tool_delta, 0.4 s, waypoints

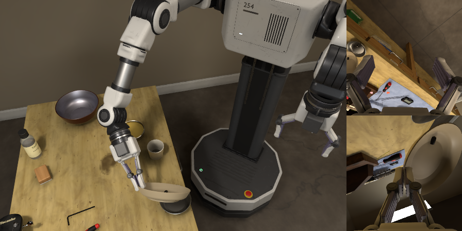R -102 725 417, 39 51 -77, 92 -31 25, 2. L 294 533 413, 0 100 0, 85 0 -53, 96. Camera 850, -1 73 69, 100 1 0

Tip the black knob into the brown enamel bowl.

R516449399500502502498 L500499500500500500500
